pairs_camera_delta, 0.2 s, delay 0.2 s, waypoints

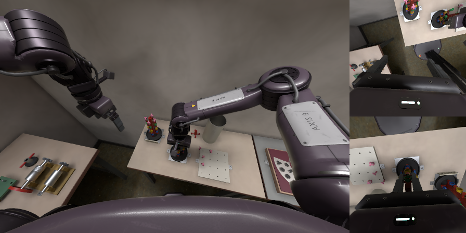R 21 173 642, -1 62 79, -98 -17 12, 21. L -246 18 437, 0 62 78, 87 38 -30, 110. Base. Camera 758, 0 -62 -78

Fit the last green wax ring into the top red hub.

R: position x=+0 y=+0 z=-1 rotation rx=+0.1 ry=+0.3 rz=-0.3 grip=+12 | L: position x=+0 y=+0 z=+0 | base forward=-1 left=+0 turn_left=+0.0
